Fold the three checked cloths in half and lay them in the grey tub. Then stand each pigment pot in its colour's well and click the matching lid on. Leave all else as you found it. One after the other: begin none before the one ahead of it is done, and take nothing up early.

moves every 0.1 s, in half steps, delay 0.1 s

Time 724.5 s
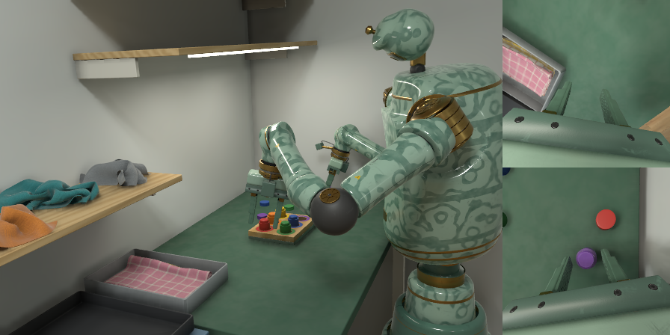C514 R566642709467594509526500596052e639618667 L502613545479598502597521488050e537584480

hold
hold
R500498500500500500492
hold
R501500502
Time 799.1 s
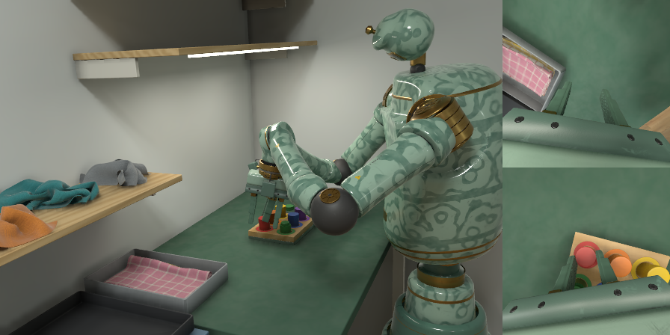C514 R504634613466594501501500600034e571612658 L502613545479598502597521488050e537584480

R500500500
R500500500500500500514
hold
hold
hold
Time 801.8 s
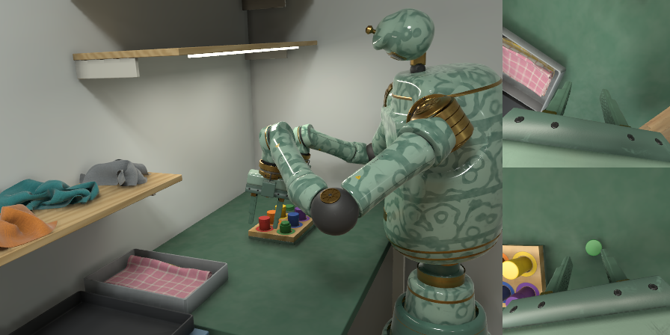C514 R528636674475597506525500597051e607606689 L502613545479598502597521488050e537584480

R505504515
hold
hold
hold
hold
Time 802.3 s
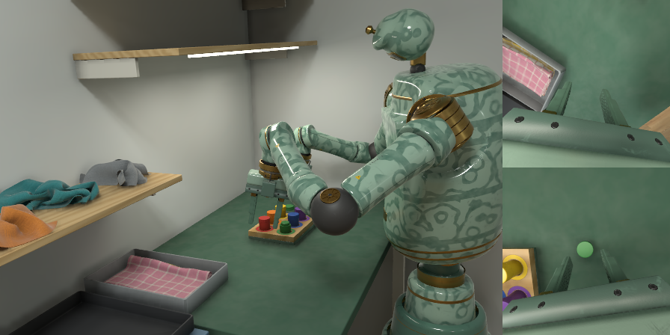C514 R529636676475597507526500597051e609605690 L502613545479598502597521488050e537584480

hold
R499498498
hold
hold
R502500499
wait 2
R500504500
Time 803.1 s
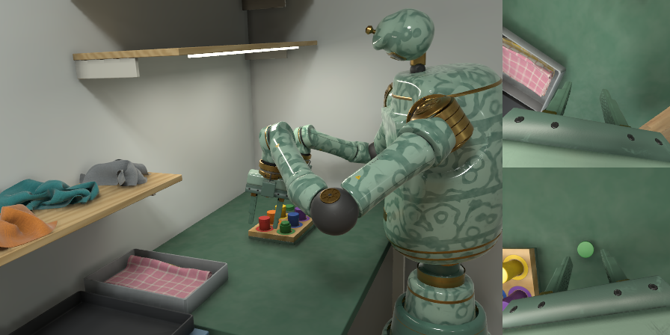C514 R529636676475597507526500597051e609605690 L502613545479598502597521488050e537584480

R497512499
R496522500
R496528500
R495532498
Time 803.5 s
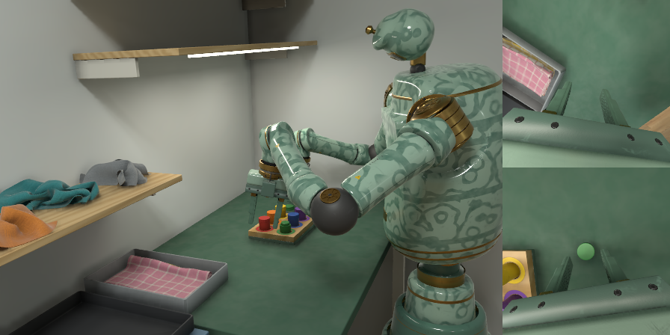C514 R528640676475597507526500596051e609607689 L502613545479598502597521488050e537584480

R495532498
R496522500
R498514501
R500506500
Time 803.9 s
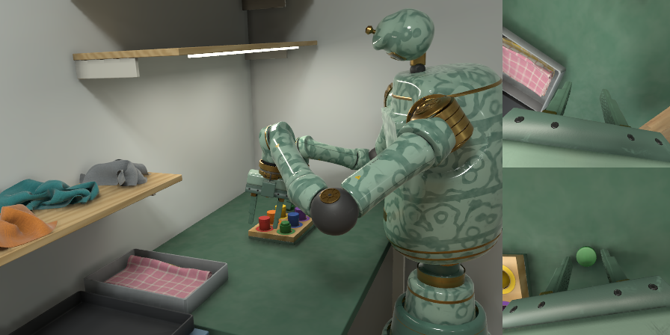C514 R527646676475597507526500597051e610609686 L502613545479598502597521488050e537584480

hold
hold
R500500500501500502493
R500500500501500502487
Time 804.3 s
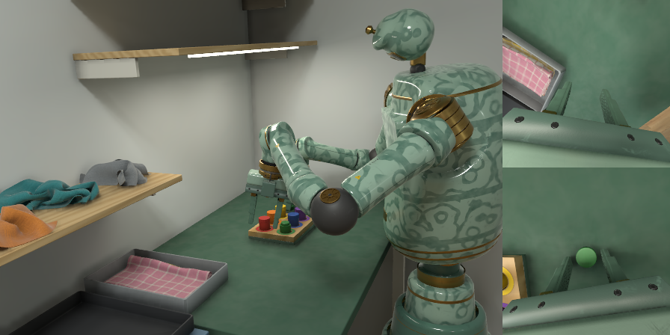C514 R527647676475597507526500597048e610610685 L502613545479598502597521488050e537584480

R502500499
hold
R500500500500500500462
hold
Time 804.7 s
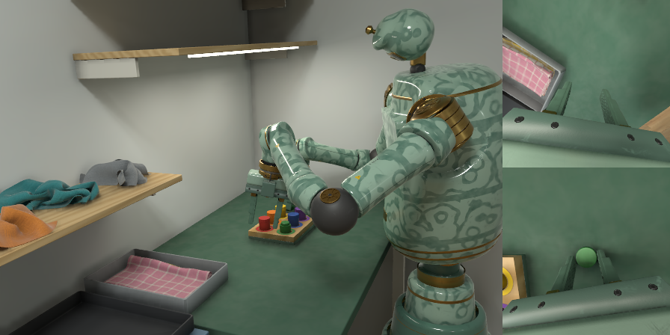C514 R527647676475596507526500597033e610610685 L502613545479598502597521488050e537584480

hold
R502498499
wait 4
R500490496
R500478491e491500500
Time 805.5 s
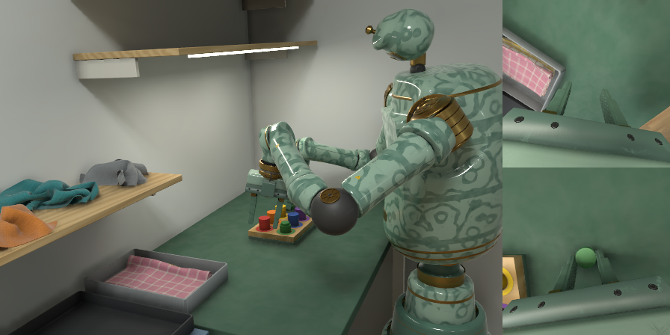C514 R527647676475596507526500597034e610610685 L502613545479598502597521488050e537584480

R498464479e483496502
R498454465499496498500e475490508
R497450454499494498500e467486510
R497452445500494500500e461488506
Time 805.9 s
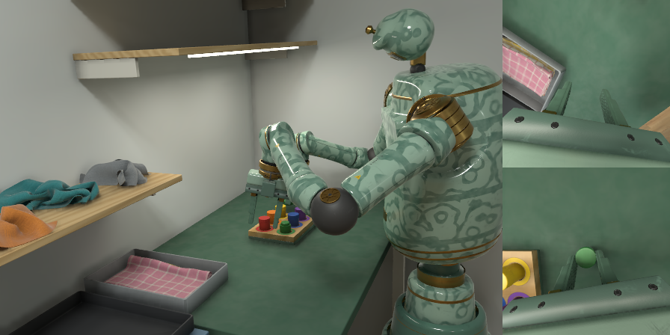C514 R527641673474596507526500597034e607609686 L502613545479598502597521488050e537584480

R496458439500492500500e457488504
R494464436499490498500e454490498
R494474431499486498500e454494489
R494484427500482500500e456500484
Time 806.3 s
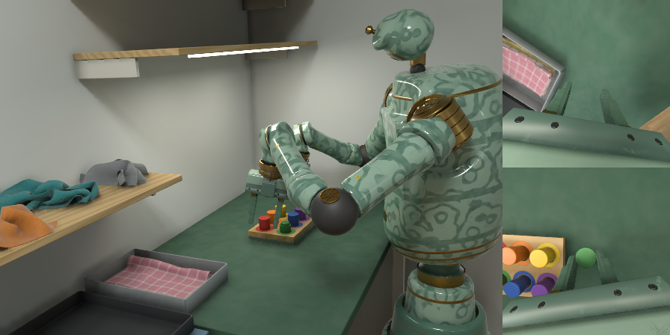C514 R525631660474596506520499598034e597606687 L502613545479598502597521488050e537584480

R494490422498480501500e457506477
R494496422497480499500e458508470
R494496422500480500500e456504471
R495496420500480500500e453494477
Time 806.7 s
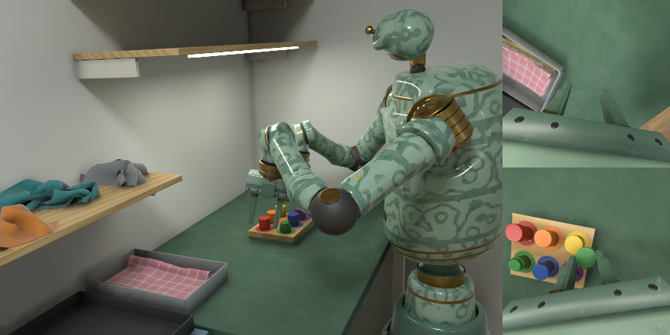C514 R524628642474597502505500600034e588607682 L502613545479598502597521488050e537584480

R494498422500480500500e455496473
R493500423497480499500e457502463
R492502421497480499500e456498466
R492504421500482500500e457496463
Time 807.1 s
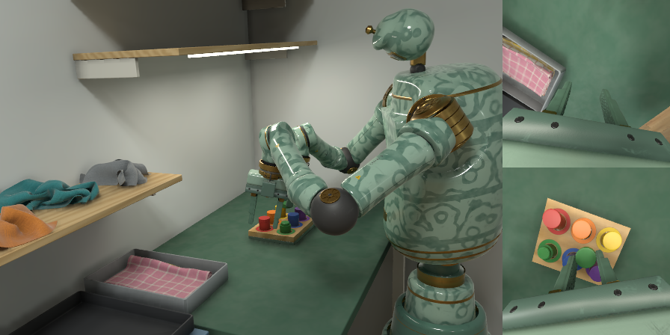C514 R522628624474597498490500599034e578606675 L502613545479598502597521488050e537584480

R491508428500484500500
R491510437498486501500
R494508452498490501500
R496506470498494501500
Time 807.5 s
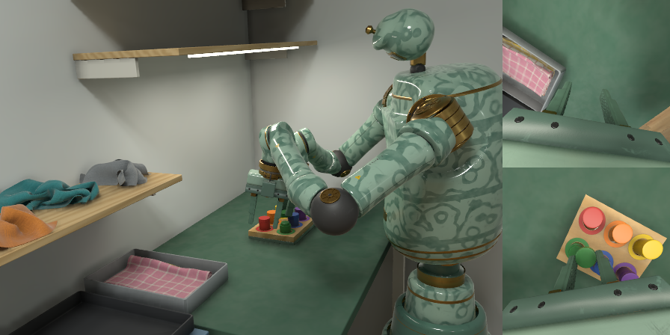C514 R520629610475597495478499598034e570607666 L502613545479598502597521488050e537584480

R498502487
hold
hold
hold
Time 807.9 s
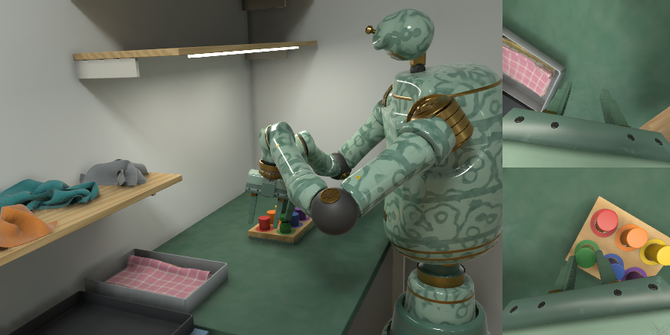C514 R519630604475597493475500597034e569608663 L502613545479598502597521488050e537584480

hold
hold
hold
R503500501
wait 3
R500502500
R497504499
